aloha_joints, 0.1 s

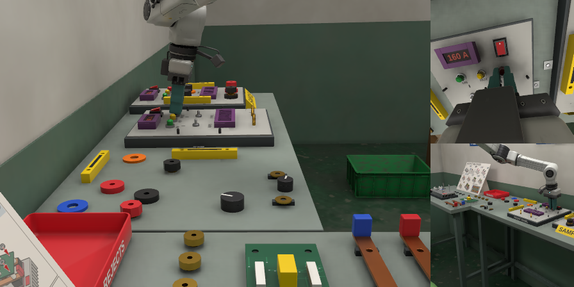R joints -5 58 91 65 -53 -71 -62, 798 -308 47, 17 -2 -99, -7 -100 1, 12. Torso joints 568. Base. Camera 734 823 310, -3 -95 -30, -100 3 -3
[-0.087, 1.019, 1.589, 1.127, -0.917, -1.239, -1.078, 0.12, 0.568, 0.000, 0.000, 0.000]

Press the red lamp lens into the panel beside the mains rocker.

[-0.071, 1.005, 1.587, 1.087, -0.918, -1.227, -1.061, 0.00, 0.567, 0.000, 0.000, 0.000]
